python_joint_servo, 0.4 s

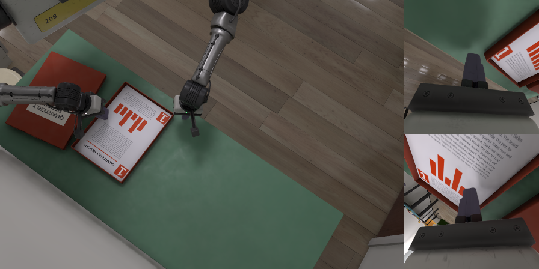R joints -18 27 -40 127 10 -66 85, 236 -79 833, 31 40 -86, -54 -68 -50, 0. L joints 43 37 -78 101 58 -77 24, 410 143 838, -9 -11 -99, -61 -78 14, 0. Torso joints 455. Base. Camera 793 -183 2161, -20 23 -95, 63 77 6
right.servo_j([-0.311, 0.466, -0.701, 2.220, 0.176, -1.155, 1.488])
right.gripper.move(0.000)
left.servo_j([0.749, 0.644, -1.359, 1.760, 1.010, -1.339, 0.416])
left.gripper.move(0.000)
torso.move(0.455)
base.move(0.000, 0.000, 0.000)

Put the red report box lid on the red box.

right.servo_j([-0.323, 0.473, -0.700, 2.226, 0.172, -1.152, 1.490])
left.servo_j([0.743, 0.644, -1.361, 1.769, 1.007, -1.339, 0.425])
base.move(-0.016, -0.005, -0.032)
